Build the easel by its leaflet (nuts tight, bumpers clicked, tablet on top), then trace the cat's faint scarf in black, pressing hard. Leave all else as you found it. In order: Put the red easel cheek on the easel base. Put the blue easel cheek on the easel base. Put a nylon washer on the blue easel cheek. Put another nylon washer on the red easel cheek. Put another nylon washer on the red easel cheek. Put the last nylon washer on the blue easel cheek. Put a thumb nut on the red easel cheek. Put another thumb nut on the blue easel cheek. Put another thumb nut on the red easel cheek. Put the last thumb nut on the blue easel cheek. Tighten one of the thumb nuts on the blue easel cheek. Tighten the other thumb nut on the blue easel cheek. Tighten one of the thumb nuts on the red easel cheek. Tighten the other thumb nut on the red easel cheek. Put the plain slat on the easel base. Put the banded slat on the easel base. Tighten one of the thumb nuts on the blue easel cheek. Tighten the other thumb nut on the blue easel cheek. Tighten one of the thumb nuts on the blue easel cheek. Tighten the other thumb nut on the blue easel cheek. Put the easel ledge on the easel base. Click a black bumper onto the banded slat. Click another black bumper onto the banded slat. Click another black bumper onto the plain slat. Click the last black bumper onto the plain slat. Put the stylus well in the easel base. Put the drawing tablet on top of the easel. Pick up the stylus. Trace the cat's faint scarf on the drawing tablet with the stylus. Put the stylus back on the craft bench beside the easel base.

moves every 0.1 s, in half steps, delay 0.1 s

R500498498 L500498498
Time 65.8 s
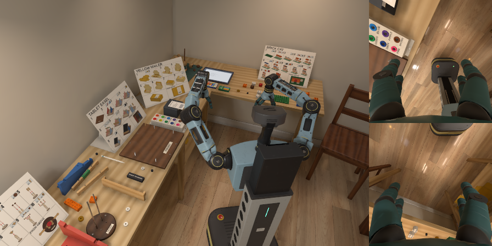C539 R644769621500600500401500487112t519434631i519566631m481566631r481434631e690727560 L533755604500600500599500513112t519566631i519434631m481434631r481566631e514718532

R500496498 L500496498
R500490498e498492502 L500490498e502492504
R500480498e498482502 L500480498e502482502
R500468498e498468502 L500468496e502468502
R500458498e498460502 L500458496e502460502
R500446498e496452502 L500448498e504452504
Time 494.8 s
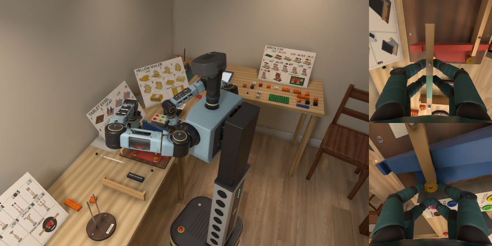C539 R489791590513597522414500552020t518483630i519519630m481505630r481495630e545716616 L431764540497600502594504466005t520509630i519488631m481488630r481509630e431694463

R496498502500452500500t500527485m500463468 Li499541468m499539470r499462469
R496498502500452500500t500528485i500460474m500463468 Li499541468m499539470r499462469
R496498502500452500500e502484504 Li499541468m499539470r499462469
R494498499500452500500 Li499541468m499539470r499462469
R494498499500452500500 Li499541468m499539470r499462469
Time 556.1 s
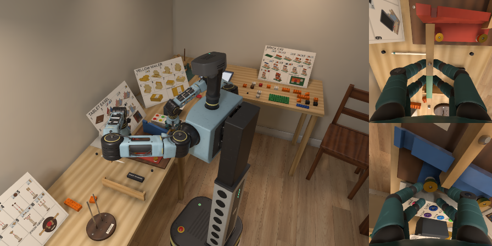C539 R487791591500597526400500497025t519480631i519521631m481518631r481483631e548714617 L419764523497600502594504466005t519509630i519488631m481488630r481509630e431695447

Rm500496500r500504500
R502500500500502502500m500496500r500504500
R502500500500504502500t500499500m500496500r500504500
Rm500496500r500504500
R502498498500506500500m500496500r500504500
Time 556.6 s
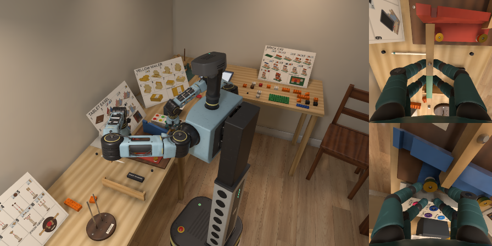C539 R487791591499597526400500499028t519478631i519521631m481512631r481488631e548715617 L419764523497600502594504466005t519509630i519488631m481488630r481509630e431695447

R504498498500518500500m500496500r500504500
R506498499500532500500t500499500m500496500r500504500e490500497
R506498499500544500500m500496500r500504500
R506498499500548500500m500501500r500504500
R506500499500548500500t500505499i500491498m500493497r500507497
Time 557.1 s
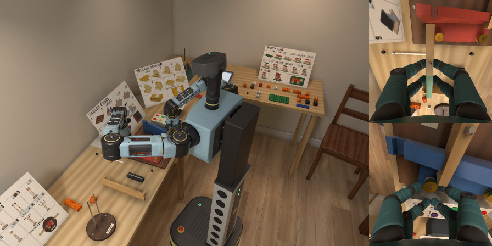C539 R488791591505597525402500521029t519477631i519521631m481508631r481493631e546715617 L419764523497600502594504466005t519509630i519488631m481488630r481509630e431695447

R508500497500548500500t500517494i500473489m500476486r500523486
R508500497502548500500t500503500i500496500m500496500r500502500
R508498497500548500500t500505499i500489496m500490495r500510495
R509498495500548500500t500516494i500472487m500474484r500526484 Lt500474484i499541468m499540470r499461468
R508500497500548500500t500527486i500459472m500462468r500538468
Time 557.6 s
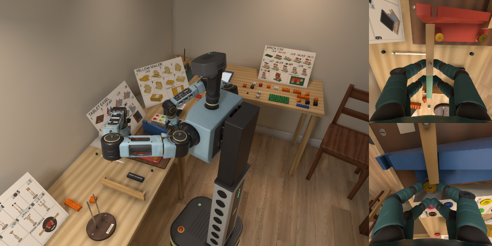C539 R489791591514597522416500554021t519480630i519517631m481506630r481495630e545717616 L419764523497600502594504466005t519509630i519488631m481488630r481509630e431695447

R507500495500548500500t500527486i500459472m500462468r500538467 Li499541468m499540470r499461468
R507500495500546500500t500527486i500458471m500462467r500538467e494500497 Li499541468m499540469r499461468
R505498494500532500500 Li499541468m499540469r499461468
Li499541468m499539470r499461468
R502498498 Li499541468m499539470r499461468
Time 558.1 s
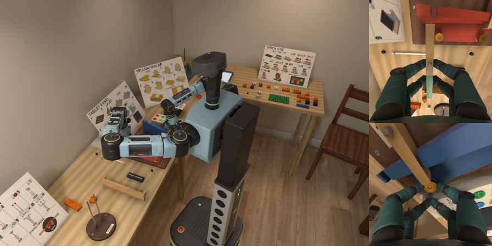C539 R490791590519597517434500575019t519482629i519517631m481506630r481496630e544718615 L419764523497600502594504466005t519509630i519488631m481488630r481509630e431695447

Li499541468m499540470r499461468
Li499541468m499540470r499461468
Li499541468m499540469r499461468
Li499541468m499540469r499461468
Li499541468m499539470r499461468
Li499541468m499539470r499461468
Li499541468m499540470r499461468
Rt500525488i500460473m500463470r500537470 Li499541468m499540469r499461468
Rt500513495i500478490m500480488r500520488 Li499541468m499540469r499461468
R502498498500498500500t500499500i500501500m500501500r500499500 Li499541468m499539470r499461468
R502498498500496500500t500498500i500502500m500502500r500498500 Li499541468m499539470r499461468
R502500498500494500500t500496500i500504500m500504500r500496500 Li499541468m499540470r499461468
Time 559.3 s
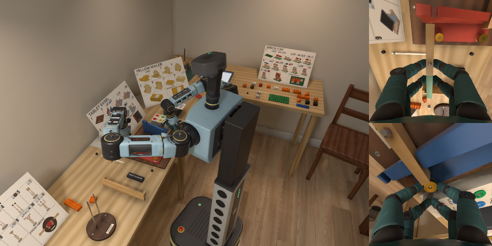C539 R490791590519597517433500574024t519480629i519520631m481508631r481494631e544718615 L419764523497600502594504466005t519509630i519488631m481488630r481509630e431695447

R502500500500494500500t500492501i500507500m500514500r500486500 Li499541468m499540469r499461468
R500500500500494500500t500492501i500507500m500515500r500483500 Li499541468m499540469r499461468
R500498500500494500500t500497501i500503500m500513500 Li499541468m499540470r499461468
R500498500500494500500t500502501m500507500r500491500 Li499541468m499539470r499461468
R500498500500482500500i500499500 Li499541468m499540469r499461468
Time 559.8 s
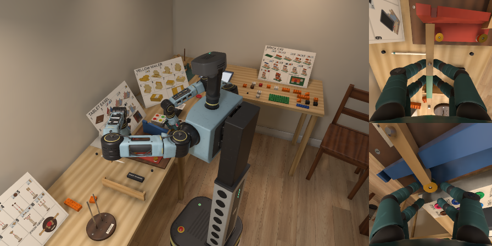C539 R490791590519597518430500571036t519473631i519526631m481523631r481477631e544718615 L419764523497600502594504466005t519509630i519488631m481488630r481509630e431695447

R500500502500460500500i500499500 Li499541468m499540469r499461468
R498500504500442500500 Li499541468m499540470r499461468
R496500504500432500500 Li499541468m499539470r499461468
R494500503500430500500 Li499541468m499540469r499461468
R494498503500428500500 Lt500474484i499541468m499540469r499461468
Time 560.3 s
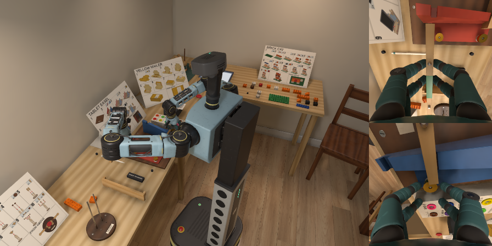C539 R488791591511597524408500540034t519475631i519525631m481524631r481475631e545716616 L419764523497600502594504466005t519509630i519488631m481488630r481509630e431695447

R494498503500428500500 Li499541468m499540469r499461468
R492498501500428500500 Li499541468m499539470r499461468
R494500499500444500500e507486507 Li499541468m499539469r499461467
Li499541468m499540469r499461467
R500498500500488500500 Li499541468m499540469r499461468
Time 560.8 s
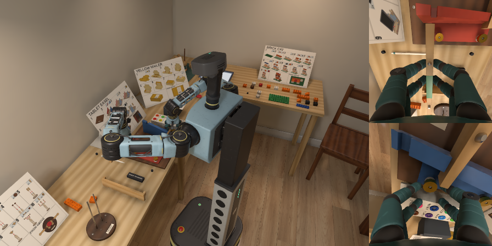C539 R487791591499597526400500496033t519475631i519525631m481524631r481475631e547714617 L419764523497600502594504466005t519509630i519488631m481488630r481509630e431695447

Li499541468m499540469r499461468
Li499541468m499539470r499461468
Li499541468m499539469r499461467
Rt500505500i500495500m500496500r500504500 Li499541468m499540469r499461467
Li499541468m499540469r499461468
R502500498500502502500t500505500i500495500m500496500r500504500 Li499541468m499540469r499461468
Ri500495500m500496500r500504500 Li499541468m499539470r499461468
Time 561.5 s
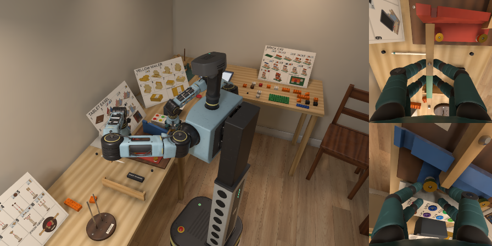C539 R487791591499597526400500495026t519479631i519521631m481521631r481478631e547714617 L419764523497600502594504466005t519509630i519488631m481488630r481509630e431695447

R502500498500504500500t500500499i500495500m500496500r500504500 Li499541468m499539469r499461467
Ri500501500m500496500r500504500 Li499541468m499540469r499461467
Ri500501500m500496501r500504501 Li499541468m499540469r499461468
R502498498500502500500m500496500r500504500 Li499541468m499540469r499461468
Rt500499500m500495500r500504500 Li499541468m499539469r499461467
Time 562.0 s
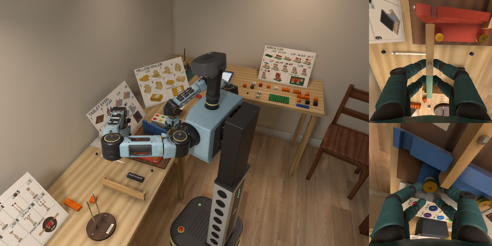C539 R487791591500597526400500497026t519479631i519521631m481516631r481484631e547714617 L419764523497600502594504466005t519509630i519488631m481488630r481509630e431695447

R502498498500504502500m500495500r500505500 Li499541468m499539469r499461467
Rm500495500r500505500 Li499541468m499540470r499461468
R502500500500504500500m500495500r500505500 Li499541468m499540469r499461468
R502500500500506500500m500495500r500505500 Li499541468m499540469r499461468
R504500500500520500500m500495500r500505500 Li499541468m499539469r499461467
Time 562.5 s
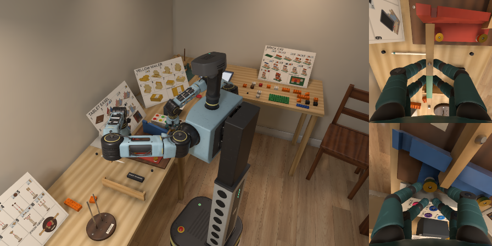C539 R487791591499597526400500499027t519478631i519521631m481510631r481490631e547714617 L419764523497600502594504466005t519509630i519488631m481488630r481509630e431695447

R506500499500534500500m500496500r500505500 Li499541468m499539469r499461467
R506498499500544500500t500507498i500488496m500490495r500510495 Li499541468m499540470r499461468
R506498499500548500500t500519493i500470486m500474483r500526483 Li499541468m499540469r499461468
R506498499502548500500t500528487i500458474m500462469r500537470 Li499541468m499540469r499461468
R508498497500548500500t500529485i500459472m500461466r500538467 Li499541468m499539469r499461467
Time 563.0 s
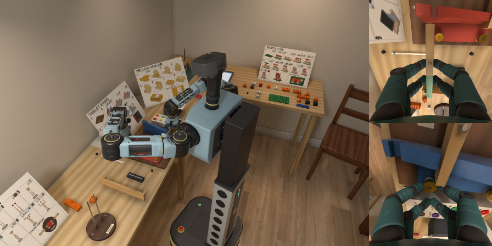C539 R488791591506597525403500525020t519481630i519517630m481505630r481495630e546716616 L419764523497600502594504466005t519509630i519488631m481488630r481509630e431695447

R508498497500548500500 Li499541468m499539469r499461467
R509498495500548500500m500462467e492504495 Li499541468m499540469r499461467
R507498495500548500500i500459472e490502495 Li499541468m499540469r499461468
R507498495500548500500 Li499541468m499540469r499461468
R507498495500548500500 Li499541468m499539469r499461467
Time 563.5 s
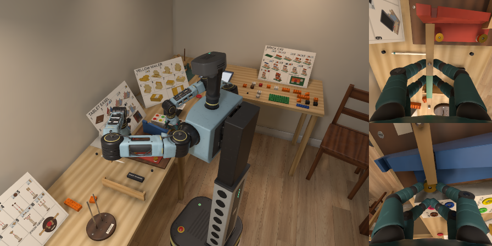C539 R489791590515597521418500557019t519481629i519517630m481504630r481495630e545717615 L419764523497600502594504466005t519509630i519488631m481488630r481509630e431695447

R507498495500544500500 Li499541468m499539469r499461467
R505498494500530500500 Li499541468m499540469r499461467
Li499541468m499540469r499461468
Li499541468m499540469r499461468
Li499541468m499539469r499461467
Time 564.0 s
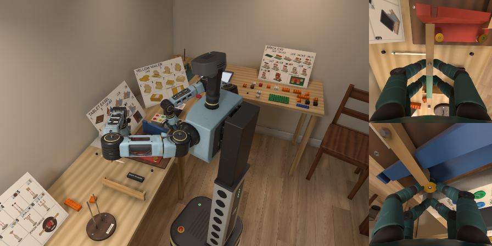C539 R490791590520597517434500575019t519482629i519517630m481504630r481495630e544718615 L419764523497600502594504466005t519509630i519488631m481488630r481509630e431695447

R502498498500500500500 Li499541468m499539469r499461467
Rt499526487i500460474m500463469r500536470 Li499541468m499540469r499461467
Rt500513495i500479490m500480488r500520488 Li499541468m499540469r499461468
R502498498500496500500t501500500i500501500m500501500r500499500 Li499541468m499540469r499461468
Rt501498500i500502500m500502500r500498500 Li499541468m499539469r499461467
R500498500500494500500t500496500i500504500m500504500r500496500 Li499541468m499539469r499461467
R500498500500494500500t499491500i500507500m500514500r500486500 Li499541468m499540469r499461467
R500500500500494500500t499492501i500507500m500516500r500484500 Li499541468m499540469r499461468
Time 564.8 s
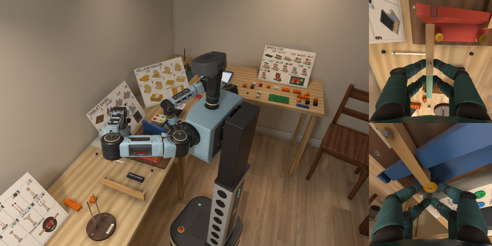C539 R490791590519597518433500574025t519479630i519520631m481508631r481492630e544718615 L419764523497600502594504466005t519509630i519488631m481488630r481509630e431695447

R502500500500494500500t500497501i500503500m500514500 Li499541468m499540469r499461468
R502500500500494500500t500503501r500492500 Li499541468m499539469r499461467
R500498500500480502500 Li499541468m499539469r499461467
R498498502500460502500i500499500 Li499541468m499540469r499461467
R496498504500442500500 Li499541468m499540469r499461468
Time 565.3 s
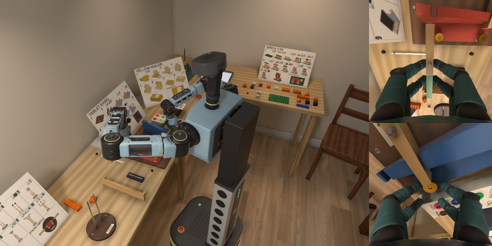C539 R489791590518597519427500568034t519475631i519525631m481524631r481476631e545718615 L419764523497600502594504466005t519509630i519488631m481488630r481509630e431695447

R496498504500432500500 Li499541468m499540469r499461468
R494500503500430500500 Li499541468m499539469r499461467
R494500501500428500500e505484507 Li499541468m499539469r499461467
R494500501500430500500 Li499541468m499540469r499461467
R494498501500430500500 Li499541468m499540469r499461468
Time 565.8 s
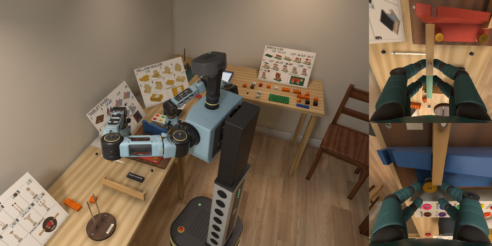C539 R488791591506597525403500525033t519476631i519525631m481524631r481475631e546715617 L419764523497600502594504466005t519509630i519488631m481488630r481509630e431695447

R494498499500444500500 Li499541468m499540469r499461468
R496498500500466500500 Li499541468m499539469r499461467
Li499541468m499539469r499461467
Li499541468m499540469r499461467
Li499541468m499540469r499461468
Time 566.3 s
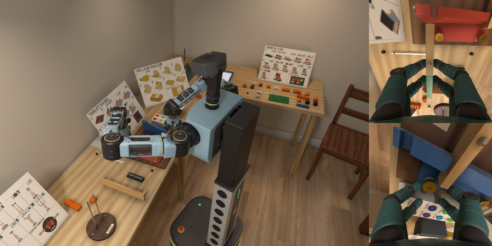C539 R486791591499597526400500494033t519476631i519525631m481524631r481475631e547714617 L419764523497600502594504466005t519509630i519488631m481488630r481509630e431695447

Li499541468m499540469r499461468
Rt500505500i500496500m500496500r500504500 Li499541468m499539469r499461467
Li499541468m499539469r499461467
R502500500500502500500t500505500i500496500m500496500 Li499541468m499540469r499461467
Rt500499500i500496500m500496500r500504500 Li499541468m499540469r499461468
R502498500500504500500i500496500m500496500r500504500 Li499541468m499540469r499461468
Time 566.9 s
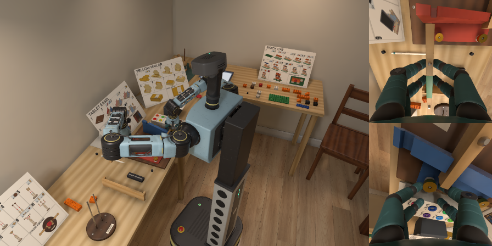C539 R486791591499597526400500495025t519479631i519520631m481520631r481479631e547714617 L419764523497600502594504466005t519509630i519488631m481488630r481509630e431695447

Ri500496500m500496500 Li499541468m499539469r499461467
R502498498500504500500i500496500m500496500r500504500 Li499541468m499539469r499461467
Ri500501500m500496500r500504500 Li499541468m499540469r499461467
R502500498500504500500m500496500 Li499541468m499540469r499461468
Rm500496501r500504501 Li499541468m499540469r499461468
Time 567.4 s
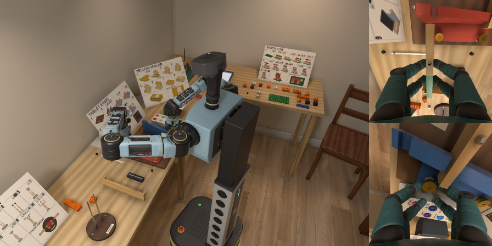C539 R486791591500597526400500497025t519477631i519519631m481515631r481485631e547714617 L419764523497600502594504466005t519509630i519488631m481488630r481509630e431695447

Rm500496501r500504501 Li499541468m499539469r499461467
R502498500500502500500m500495500r500504500 Li499541468m499539469r499461467
R502498500500506500500m500494500r500505500 Li499541468m499540469r499461467
R504498500500520500500m500494500r500506500 Li499541468m499540469r499461468
R506500499500534502500m500495500r500505500 Li499541468m499540469r499461468
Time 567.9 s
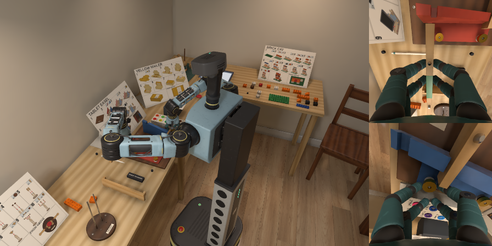C539 R486791591500597526400500500026t519477631i519520631m481508631r481490631e547714617 L419764523497600502594504466005t519509630i519488631m481488630r481509630e431695447

R508500499500544502500t500501500i500499500m500498500r500501500 Li499541468m499539469r499461467
R508500497500548500500t500514495i500480492m500481489r500518490 Li499541468m499539469r499461467
R508500497502548500500t500525489i500465481m500467476r500533477e486504495 Li499541468m499540469r499461467
R506498497502548500500t500530484i500457471m500461465r500539466 Li499541468m499540469r499461468
R506498497500548500500t500528485m500462466 Li499541468m499540469r499461468
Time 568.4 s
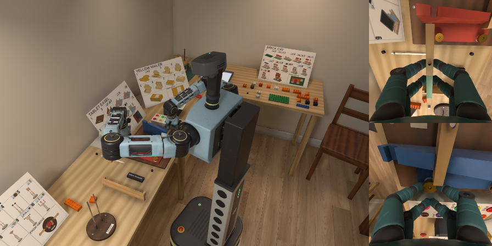C539 R488792591509597524406500535019t519481630i519517630m481504630r481494630e545716616 L419764523497600502594504466005t519509630i519488631m481488630r481509630e431695447

R506498497500548500500 Li499541468m499539469r499461467
R507498495500548500500r500538468 Li499541468m499539469r499461467
R507498495500548500500 Li499541468m499540469r499461467
R505498494500548500500 Li499541468m499540469r499461468
R505498494500546500500 Li499541468m499540469r499461468
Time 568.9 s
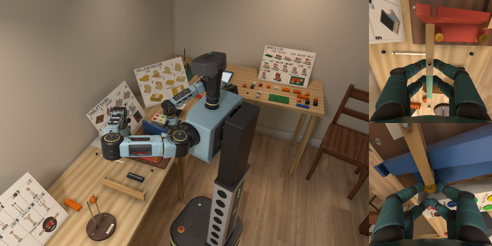C539 R489792590517597520424500565019t519481630i519517630m481504630r481495630e545718615 L419764523497600502594504466005t519509630i519488631m481488630r481509630e431695447

R505498494500532500500 L502498498i499541468m499540469r499461467
R502498496 Li499541468m499539469r499461467
Li499541468m499539469r499461467
Li499541468m498540469r499461468
Li499541468m498540469r499461468
Rt500526487i500460473m500463469r500537470 Li499541468m498540469r499461467
Rt500513495i500478490m500480488r500520488 Li498541468m498539469r499461467
R500498498500498500500t500499500i500501500m500501500r500499500 Li498541468m498540469r499461467
R500498498500496500500t500498500i500502500m500502500r500498500 Li498541468m498540469r499461468
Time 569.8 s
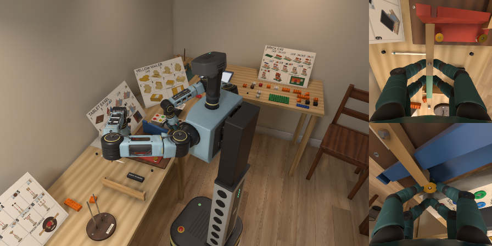C539 R490792590520597517434500575020t518481630i519517630m481504630r481494630e544719615 L419764523497600502594504466005t519509630i519488631m481488630r481509630e431695447

R500498498500494500500t500496500i500504500m500504500r500496500 Li498541468m498540469r499461468
R502498500500494500500t500492500i500507500m500514500r500486500 Li498541468m498540469r499461467
R502498500500494500500t500491501i500508500m500517500r500485500 Li498541468m498539469r499461467
R502500500500494500500t500497501i500504500m500515500r500487500 Li498541468m498540469r499461467
R502500500500494500500t500503501i500500501r500493500 Li498541468m498540469r499461468
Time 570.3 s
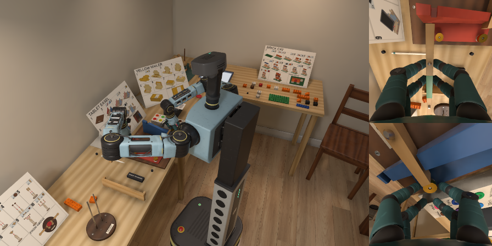C539 R489791590519597518431500572038t518471630i519525631m481519631r481480631e544719615 L419764523497600502594504466005t519509630i519488631m481488630r481509630e431695447

R500500502500480502500i500499500 Li498541468m498540469r499461468
R498498504500460502500i500499500e500488504 Li498541468m498540469r499461467
R496498504500442500500 Li498541468m498539469r499461467
R496498504500432500500 Li498541468m498540469r499461467
R494500503500430500500 Li498541468m498540469r499461468
